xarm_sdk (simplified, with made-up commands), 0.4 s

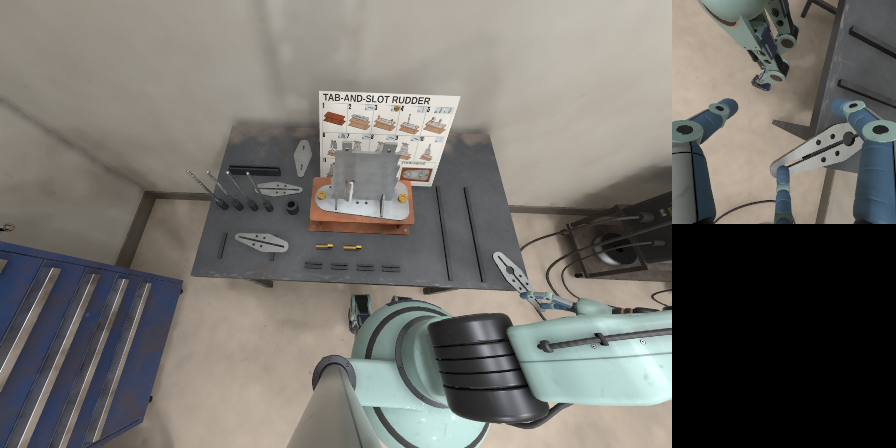R 60 -364 807, 9 50 -86, 98 -19 -1, 114, tips 0 -65 147, 57 33 147, -57 32 146. Base. Camera 29 213 1500, 37 2 -93, 5 -100 0
arm.set_servo_cartesian([59.5, -364.1, 807.5, -179.5, -30.3, 78.8])
arm.set_gripper_position(685)
arm.move_thumb(0.0, -65.1, 146.8)
arm.move_index(56.6, 32.6, 146.7)
arm.move_middle(-57.2, 31.5, 146.3)
base.move(0.0, 0.0, 0.0)

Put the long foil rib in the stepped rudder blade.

arm.set_servo_cartesian([53.4, -382.0, 806.4, -179.4, -30.4, 78.6])
arm.set_gripper_position(693)
arm.move_thumb(0.0, -64.9, 146.7)
arm.move_index(56.7, 32.2, 146.5)
arm.move_middle(-59.2, 31.5, 146.3)
